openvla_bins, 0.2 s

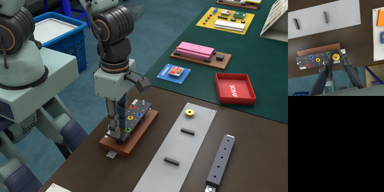R -67 78 780, -1 80 60, -38 56 -74, 26. Camera 613, 0 -80 -60

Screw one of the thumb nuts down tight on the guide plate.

128 128 128 128 141 137 1
